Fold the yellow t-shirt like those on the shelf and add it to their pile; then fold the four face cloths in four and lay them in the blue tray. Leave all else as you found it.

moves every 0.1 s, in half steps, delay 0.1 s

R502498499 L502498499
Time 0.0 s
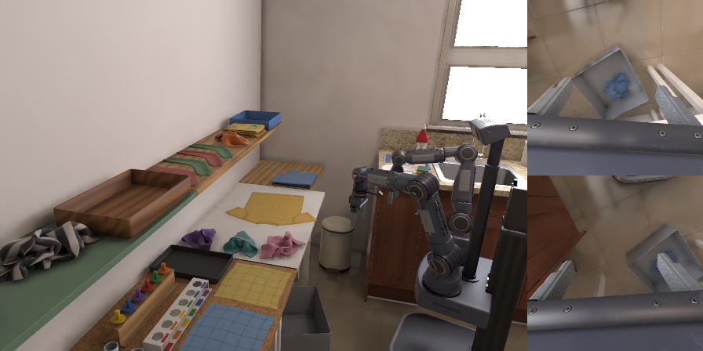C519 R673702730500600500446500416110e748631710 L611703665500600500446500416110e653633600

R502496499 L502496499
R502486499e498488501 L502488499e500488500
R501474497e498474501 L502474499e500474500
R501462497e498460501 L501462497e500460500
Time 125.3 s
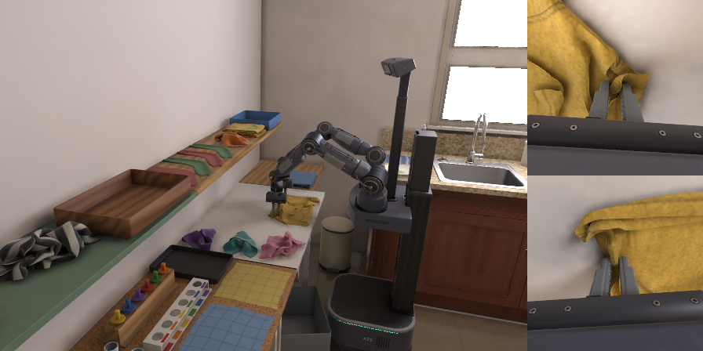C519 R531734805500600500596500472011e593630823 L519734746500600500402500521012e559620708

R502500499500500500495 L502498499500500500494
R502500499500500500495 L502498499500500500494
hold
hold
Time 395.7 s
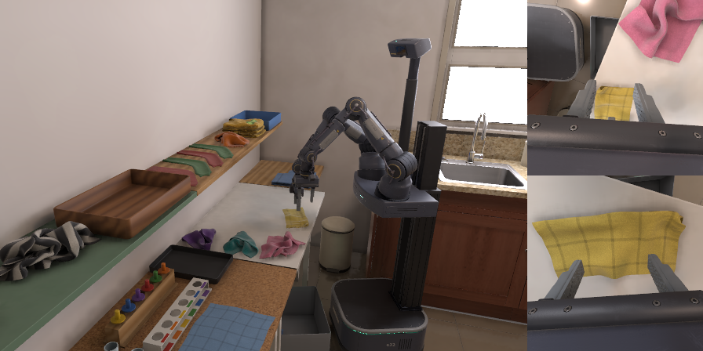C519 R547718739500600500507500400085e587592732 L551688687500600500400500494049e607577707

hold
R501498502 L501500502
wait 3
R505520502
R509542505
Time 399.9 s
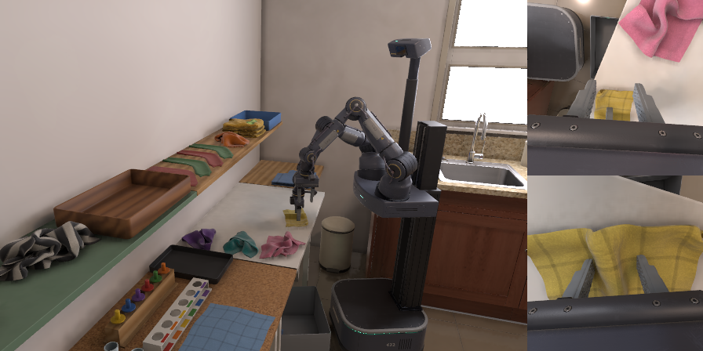C519 R548735741500600500507500400052e580605733 L551688688500600500400500494049e607577707

R502502499500500500496
hold
R500500500500500500496
hold
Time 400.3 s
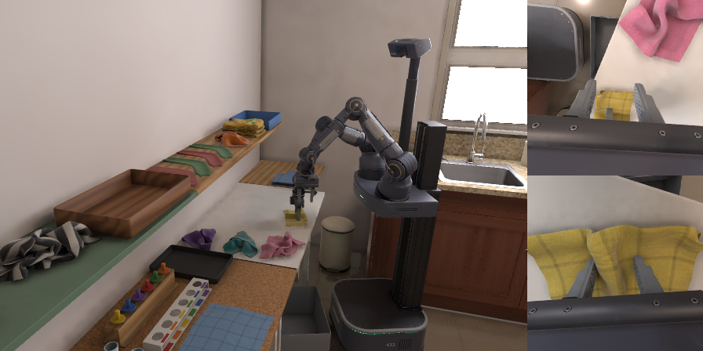C519 R548735741501600500507500400044e580605733 L551688688500600500400500494049e607577707

hold
R503500501501500502495
hold
hold
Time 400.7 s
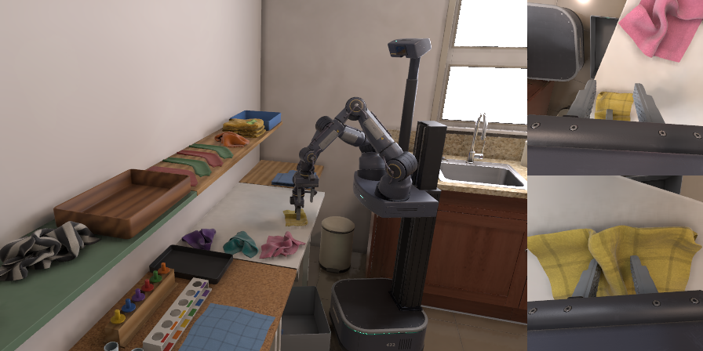C519 R548735741500600500507500400039e580605733 L551688688500600500400500494049e607577707

hold
R502500499500500500496
hold
R502502499500500500496
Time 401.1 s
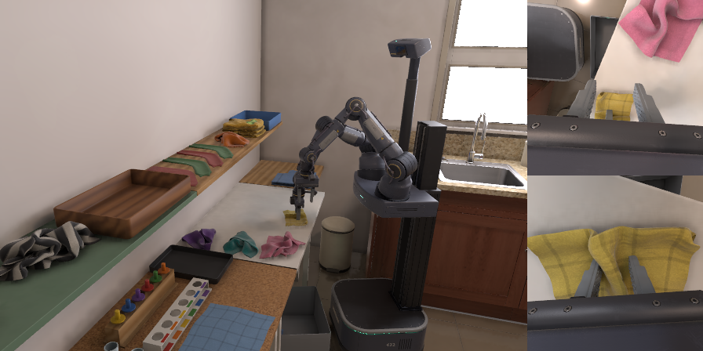C519 R548735741500600500507500400035e580605733 L551688688500600500400500494049e607577707

hold
R503500501500500500496
hold
R501502502500500500496
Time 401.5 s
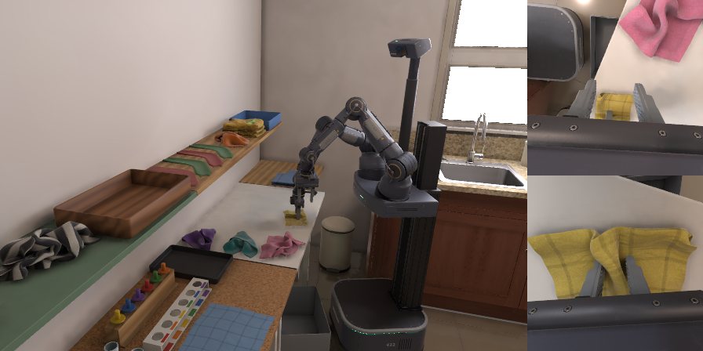C519 R548735741500600500507500400024e580605733 L551688688500600500400500494049e607577707

hold
R503500501500500500495
hold
R502500499500500500496
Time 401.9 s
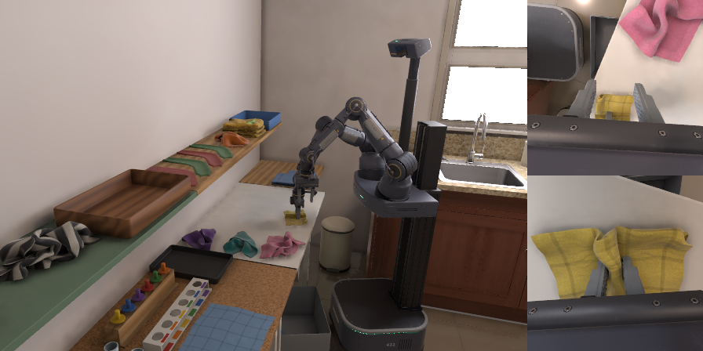C519 R548735741500600500507500400016e580605734 L551688688500600500400500494049e607577707

hold
R502502499500500500496
hold
R501500502500500500494
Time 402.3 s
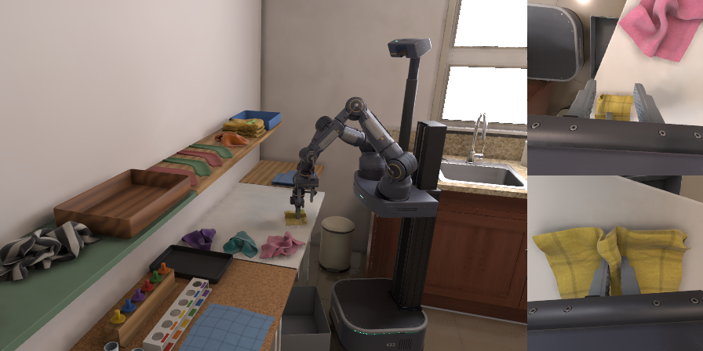C519 R548735741500600500507500400013e580605733 L551688688500600500400500494049e607577707

R501500502500500500494
hold
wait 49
R502484499
R502468499
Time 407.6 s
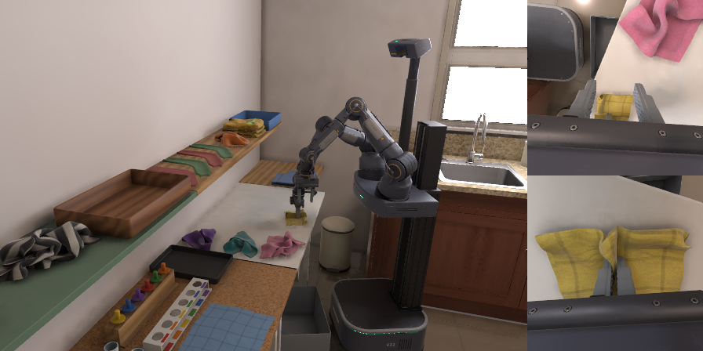C519 R549734741500600500507500400005e580604734 L551688688500600500400500494049e607577707

R502458499
R500454500e521468493
R501444502500496500500e524462494
R499436503500494500500
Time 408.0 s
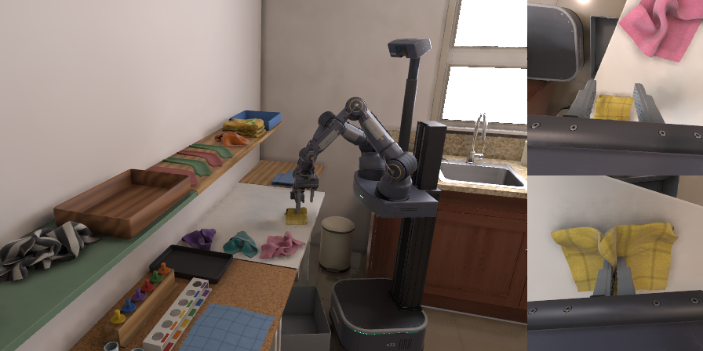C519 R548725741500600500508500400005e584597733 L551688688500600500400500494049e607577707

R498428505500492500500
R498430505500492500500
R498430505500492500500e525450524
R499430509501490502500
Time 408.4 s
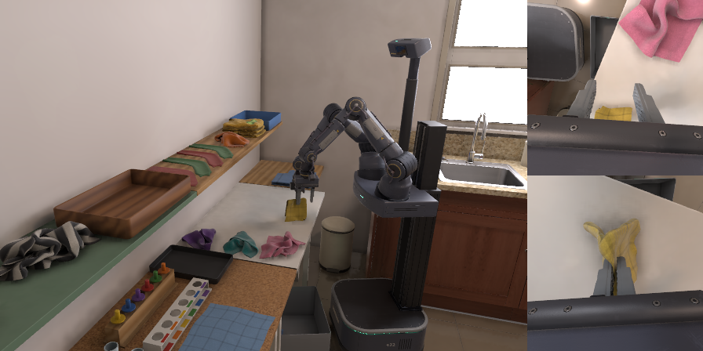C519 R548711742500600500513500401005e590586735 L551688688500600500400500494049e607577707

R495426528506486508500
R491422550511480515500
R488420559514476518500
R487420562514474518500
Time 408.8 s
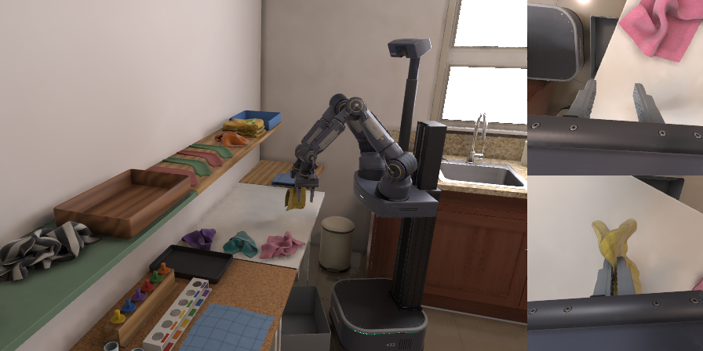C519 R546695750491599505526508404004e599574740 L551688688500600500400500494049e607577707

R487422560514474518500
R485422561512476519500
R487420560513476521500
R487420560515474520500
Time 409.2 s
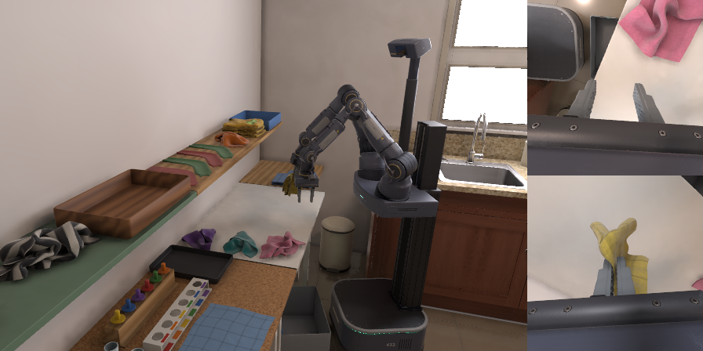C519 R543679763476596511540520411004e609564748 L551688688500600500400500494049e607577707

R487418560515474520500
R487418560515476520500
R487416560513476521500e555470542
R488418559515476520500e555472546
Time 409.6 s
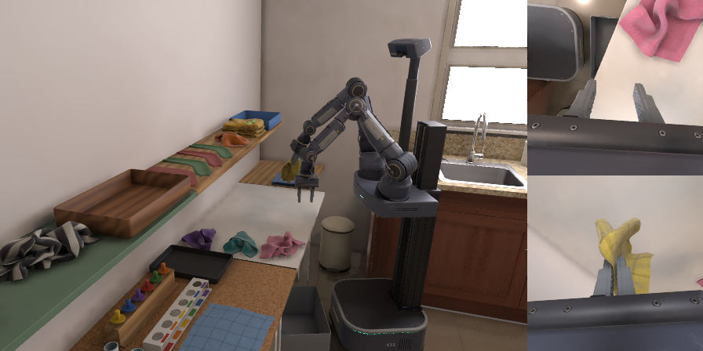C519 R540663775461591515552535422004e620557756 L551688688500600500400500494049e607577707

R486418558515474520500e553476553
R486416558515476520500
R492412558517480519500
R498408557519484518500
